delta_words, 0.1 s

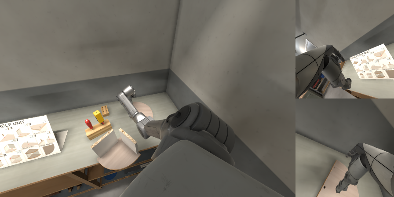R -156 684 737, 3 100 2, 0 -2 100, 71, tips 9 -10 133, 17 109 135, 7 47 81, -11 44 72. L -661 350 92, -42 90 15, 67 41 -61, 42, tips 12 -11 131, 16 -91 132, 7 -47 80, -11 -44 71. Base. Head -53 42. Camera 817, 0 67 74, 100 0 0

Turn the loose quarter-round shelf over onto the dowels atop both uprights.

R left 32 down 28 away 3 tipnear 1 cw 4 tipleft 3 open 1t500499500i500504498m500500500r500500500 L right 0 tipaway 0 open 1t500500500i499500500m500499500r500500500 B500500500
